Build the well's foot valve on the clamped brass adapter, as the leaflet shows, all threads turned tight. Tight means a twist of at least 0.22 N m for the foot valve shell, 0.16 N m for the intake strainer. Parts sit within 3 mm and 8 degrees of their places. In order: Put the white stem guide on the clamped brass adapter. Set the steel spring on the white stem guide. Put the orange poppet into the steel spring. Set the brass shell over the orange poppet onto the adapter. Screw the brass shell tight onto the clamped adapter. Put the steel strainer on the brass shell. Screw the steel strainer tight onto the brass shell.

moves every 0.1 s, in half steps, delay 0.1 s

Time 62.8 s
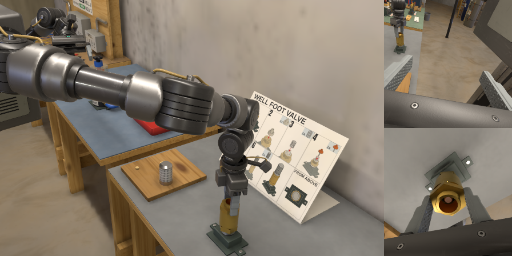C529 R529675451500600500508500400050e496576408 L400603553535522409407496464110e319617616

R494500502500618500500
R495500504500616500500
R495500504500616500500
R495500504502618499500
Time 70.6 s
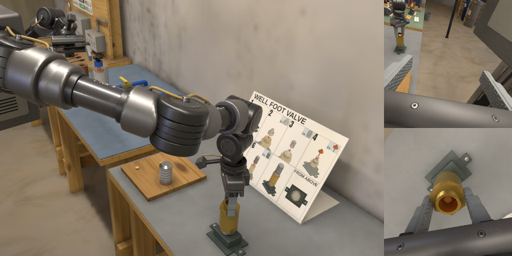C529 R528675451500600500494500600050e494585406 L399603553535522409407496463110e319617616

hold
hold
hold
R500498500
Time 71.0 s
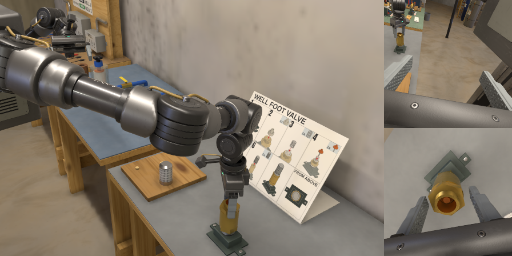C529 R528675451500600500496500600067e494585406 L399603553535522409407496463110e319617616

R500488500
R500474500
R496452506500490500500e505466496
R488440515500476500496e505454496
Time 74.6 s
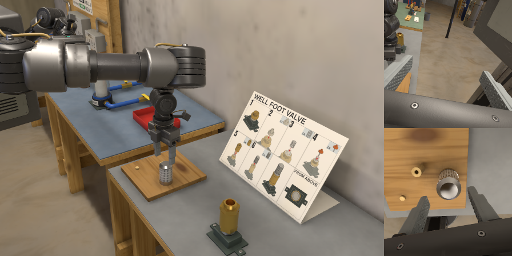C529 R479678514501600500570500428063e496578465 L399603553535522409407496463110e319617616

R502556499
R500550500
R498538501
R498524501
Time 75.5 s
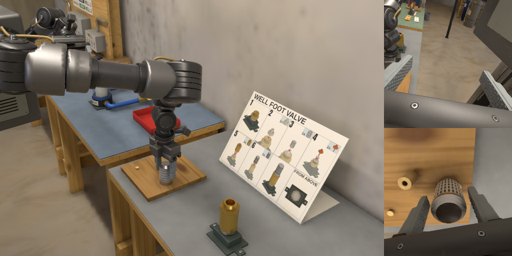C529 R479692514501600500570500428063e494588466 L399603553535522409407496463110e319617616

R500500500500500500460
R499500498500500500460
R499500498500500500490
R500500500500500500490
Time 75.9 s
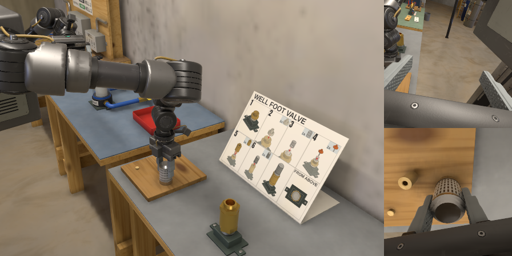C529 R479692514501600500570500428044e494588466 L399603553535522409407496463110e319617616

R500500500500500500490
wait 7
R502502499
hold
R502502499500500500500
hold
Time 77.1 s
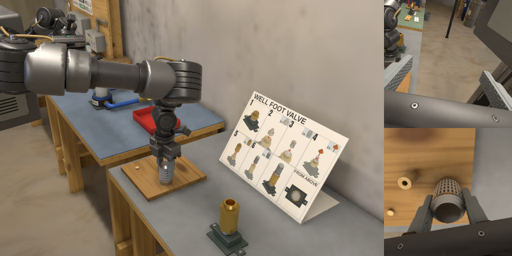C529 R479692514500600500570500428044e494588466 L399603553535522409407496463110e319617616

R500500500
R499490498
R503476495500498500500
R513456483500488500500
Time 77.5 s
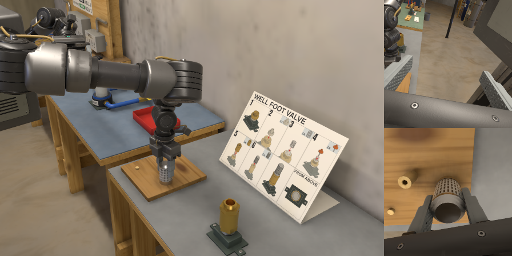C529 R479689514500600500570500429044e495586465 L399603553535522409407496463110e319617616

R527444468500478500500
R545446445500466500500
R559454425500454500500
R566458419498448501500
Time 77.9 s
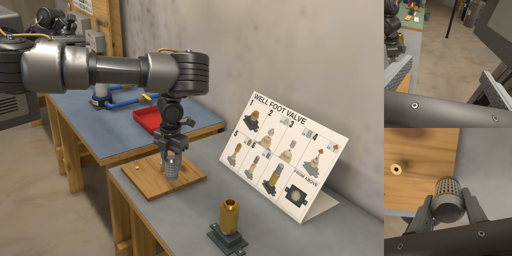C529 R488679503501600501585500448044e499577452 L399603553535522409407496463110e319617616

R566458419498448501500
R564460420498450501500e509456419
R564460420500448500500e502458417
R564458420500448500500e498458418
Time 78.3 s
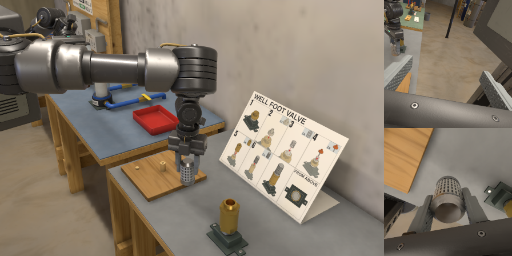C529 R500671487500600500598500479044e501570438 L399603553535522409407496463110e319617616

R564458420500448500500
R564460420500448500500
R564460421498448501500e488482428
R564460421498448501500e487490435
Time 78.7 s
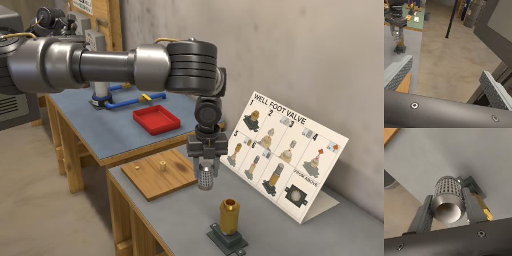C529 R515661468500600501598500522044e499561417 L399603553535522409407496463110e319617616

R564460421500448500500
R558472428499454498500
R547486440499460498500
R528506465498476501500
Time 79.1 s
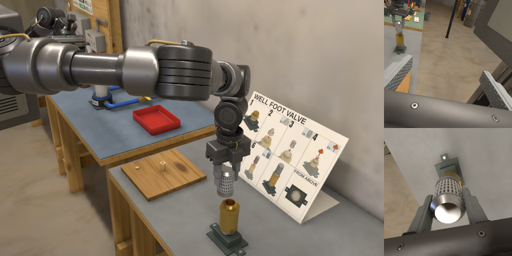C529 R527655452500600501585500553044e496560407 L399603553535522409407496463110e319617616

R513518487498490501500
R502516499
hold
R498500501
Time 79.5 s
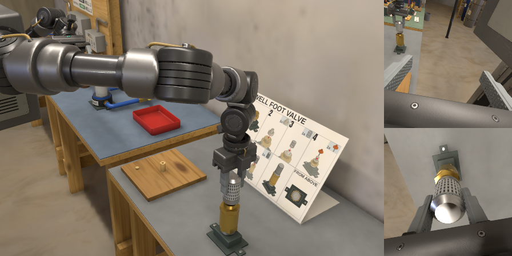C529 R529658451500600500582500557044e496561407 L399603553535522409407496463110e319617616

hold
hold
R498506501
R498512501
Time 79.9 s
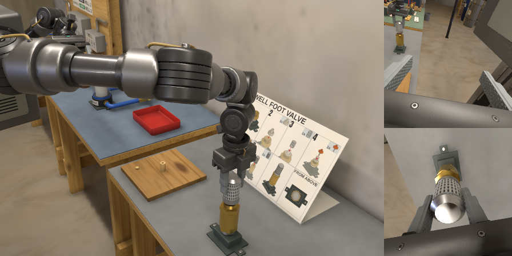C529 R529658451500600500582500557044e496561407 L399603553535522409407496463110e319617616

R498514501
R500514500
R500512500
R500510500
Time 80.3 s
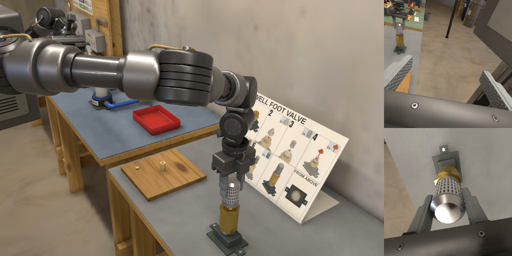C529 R528662451500600500582500557044e497563408 L399603553535522409407496463110e319617616

hold
hold
hold
R500502500500534500500
R500502500500570500500
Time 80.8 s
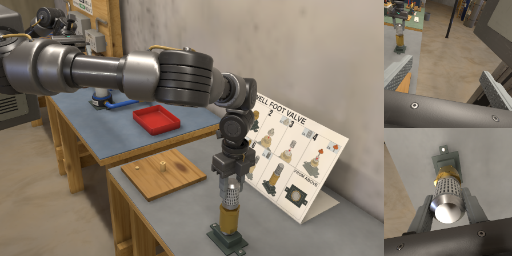C529 R528662451500600500584500554044e497563408 L399603553535522409407496463110e319617616

R498502501500596500500
R498502501500612500500
R498502501500620500500e499508496
R498502501499620498500
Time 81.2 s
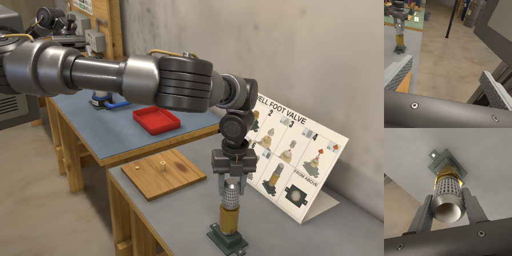C529 R528662451500600500599500485044e496565407 L399603553535522409407496463110e319617616

R498502501499622498500
R498502501500622500500
R498502501500622500500
R498502501499620498500e501510497
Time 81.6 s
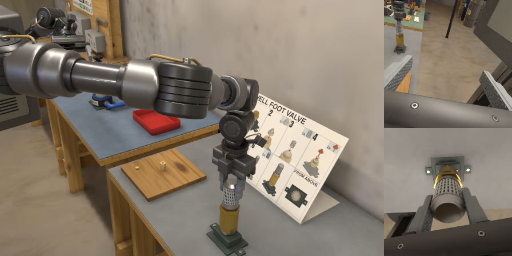C529 R528662451500600500560500420044e496567406 L399603553535522409407496463110e319617616

R498502501500620500500
R498502501500622500500
R498502501500622500500
R498502501500620500500e503504501
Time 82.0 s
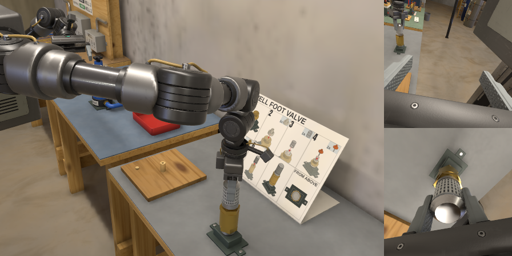C529 R528662451500600501467500406044e496570405 L399603553535522409407496463110e319617616

R498502501500620500500
R499502503500620500500
R499502503500622500500
R498502501500620500500
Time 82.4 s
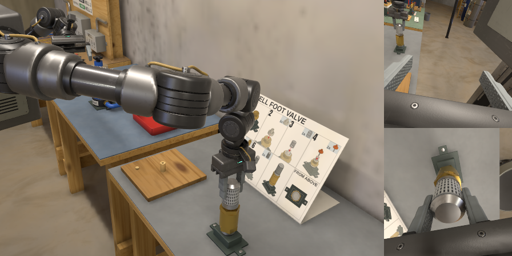C529 R528662451500600500410500456044e496571405 L399603553535522409407496463110e319617616

R498502501500620500500
R500502500500620500500e500506500
R500502500500620500500
R500502500500622500500e501500502
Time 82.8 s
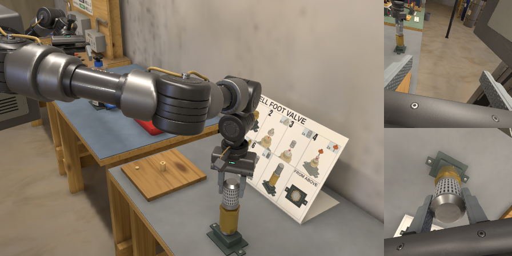C529 R528662451500600500408500540044e495573405 L399603553535522409407496463110e319617616

R500502500500620500500
R500502500500618500500e500502500
R500502500500596500500
R500502500500574500500
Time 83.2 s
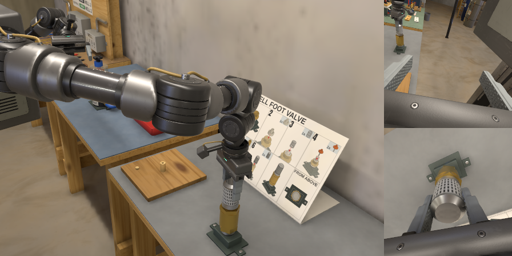C529 R529662451500600500481500598044e495574405 L399603553535522409407496463110e319617616

R500502500500542500500
hold
hold
hold
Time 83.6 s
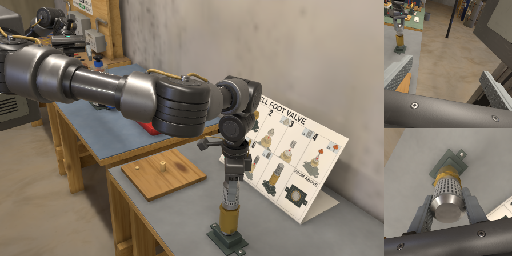C529 R529662451500600500507500600044e495575405 L399603553535522409407496463110e319617616

R501502502500500500512
hold
hold
R500502500500498500500
hold
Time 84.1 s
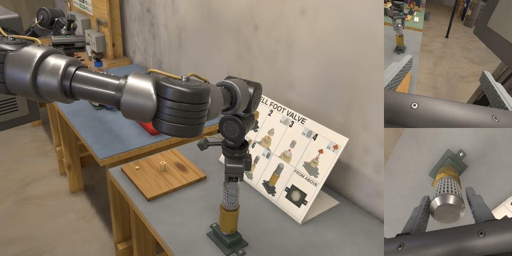C529 R529663451500600500507500600056e495575405 L399603553535522409407496463110e319617616

hold
R498498501500480500500
R498498501500448500500
R500500500500418500500e500490500
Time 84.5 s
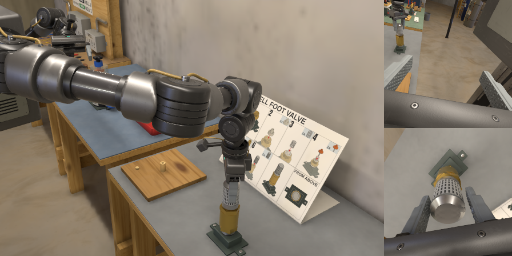C529 R528663451500600500496500600056e495575405 L399603553535522409407496463110e319617616

R500500500500396500500
R500498500500388500500
R500500500500386500500e504488505
R500500500500386500500
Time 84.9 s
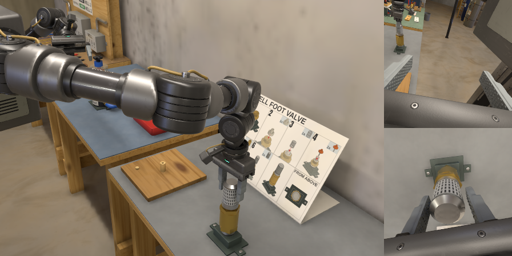C529 R528663451500600500421500562056e496572405 L399603553535522409407496464110e319617616

R500500500500386500500
R500500500500384500500
R500498500500386500500
R500498500500384500500e501484504
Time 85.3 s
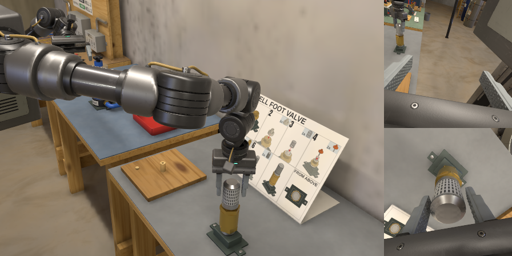C529 R529663451500600500400500493056e496571405 L399603553535522409407496463110e319617616

R500500500500386500500
R501500502500386500500
R498500501500386500500
R500498500500386500500
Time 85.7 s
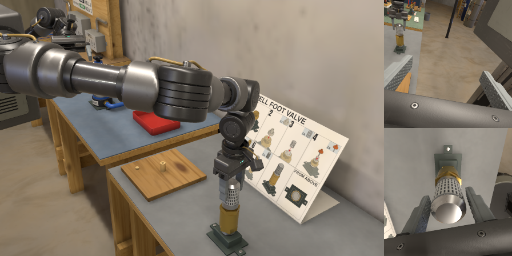C529 R528663451500600500447500415056e496568406 L399603553535522409407496463110e319617616

R499500498500386500500
R500500500500384500500e501486504 Le500502500
R500500500500384500500
R500498500500386500500
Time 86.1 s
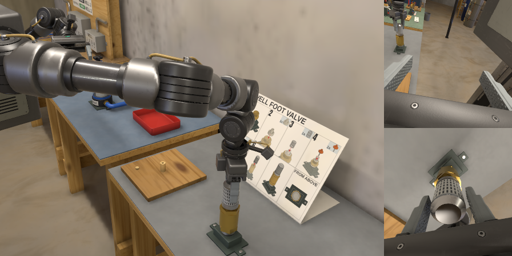C529 R529663451500600500529500404056e496566407 L399603553535522409407496463110e319617616

R500498500500386500500
R500500500500384500500e501486504
R500500500500386500500
R500498500500386500500e500498500
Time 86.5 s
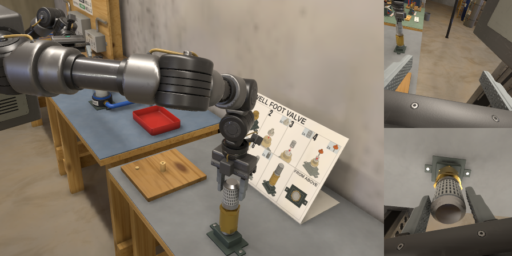C529 R529663451500600500591500458056e497564408 L399603553535522409407496463110e319617616

R498498501500386500500
R499500498500386500500
R500500500500384500500e500500500
R500500500500406500500
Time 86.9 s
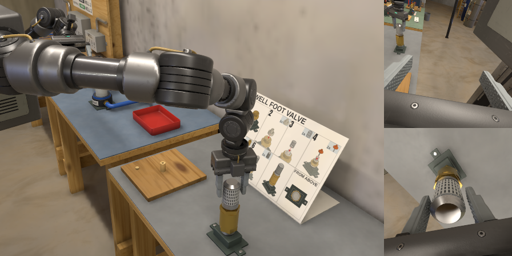C529 R529662451501600500592499540056e496564408 L399603553535522409407496463110e319617616

R500500500500448500500
R500500500500480500460
R498500501500494500460
R500500500500500500460
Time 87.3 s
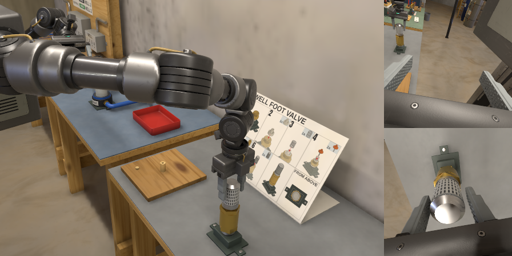C529 R528662451501600500579499561052e496564408 L399603553535522409407496463110e319617616

R500498500500502500460
R500498500500502500490
R500498500500500500490
R500498500500518500490
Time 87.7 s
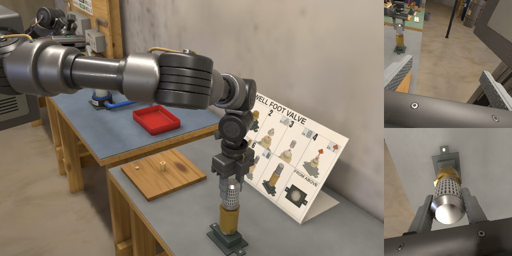C529 R528662451501600500580499561043e496564407 L399603553535522409407496463110e319617616

R500500500500548500500
R500500500500578500500
R500500500500598500500
R500500500500608500500
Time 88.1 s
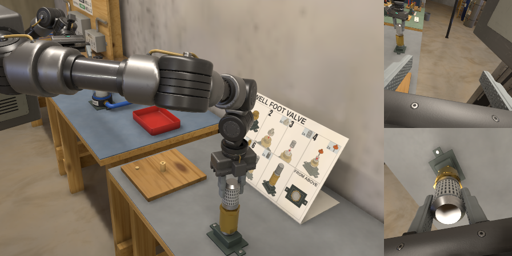C529 R528663451500600500599500514043e496566407 L399603553535522409407496463110e319617616

R500500500500612500500
R500500500502614499500
R500500500502614499500e498506494
R500500500500612500500
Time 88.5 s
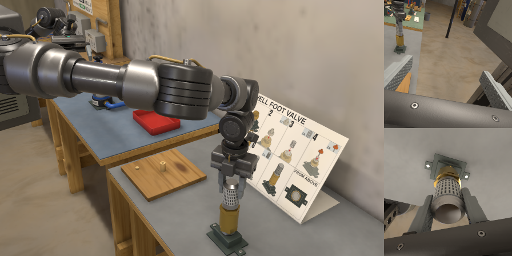C529 R529663451500600500576500436043e496568406 L399603553535522409407496463110e319617616

R498500501500612500500
R498500501502614499500
R498500501502612499500
R498500501500612500500
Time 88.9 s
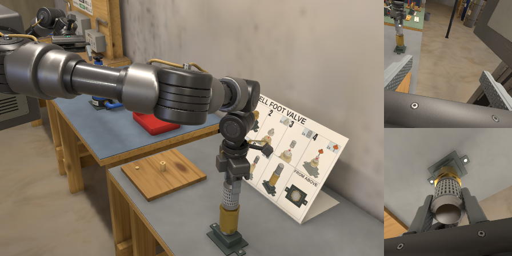C529 R529663451500600500515500401043e496570406 L400603553535522409407496463110e319617616

R498500501500614500500e500502500
R498500501502614499500
R499500503499612498500
R499500503499614498500
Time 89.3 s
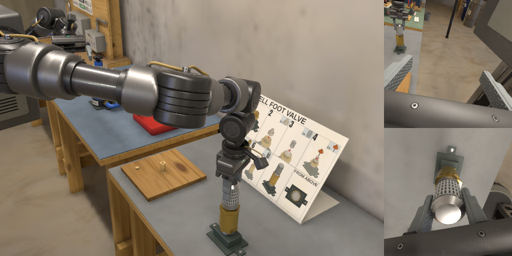C529 R529663451500600500437500422043e496571405 L399603553535522409407496463110e319617616

R499500503501614497500
R499500503500612500500
R499500503500614500500
R499500503499612498500e500504500
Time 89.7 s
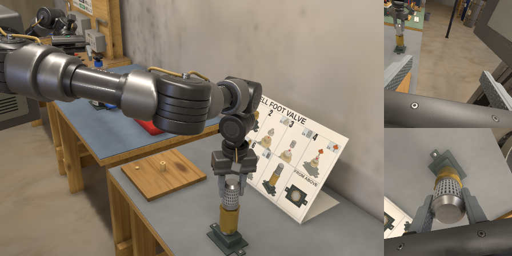C529 R528663451500600500400500505043e495574405 L399603553535522409407496464110e319617616

R501500502499614498500e501492502
R501500502499612498500
R501500502499614498500
R501500502499614498500e500504500
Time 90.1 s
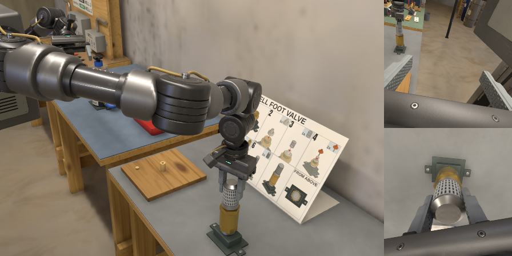C529 R528663451500600500437500577043e495574405 L399603553535522409407496464110e319617616

R501500502499612498500
R503500501499602498500
R503500501499584498500
R503500501500556500500
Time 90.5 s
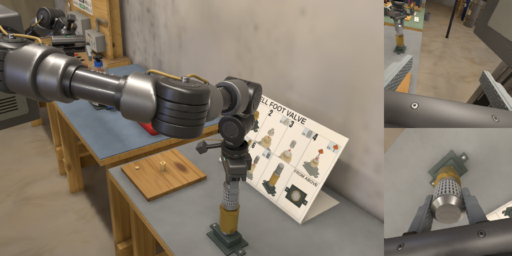C529 R528663451500600500498499600043e495575404 L399603553535522409407496463110e319617616

hold
hold
R503500501500500500500
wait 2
R503500501500500500513
hold
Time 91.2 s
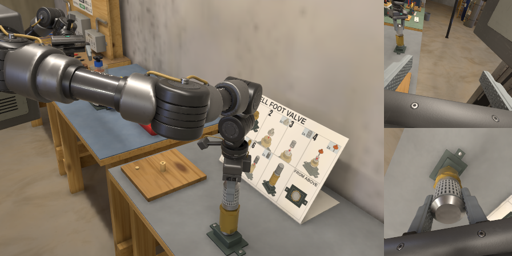C529 R528663451500600501516499599043e495576404 L399603553535522409407496463110e319617616

hold
hold
hold
hold
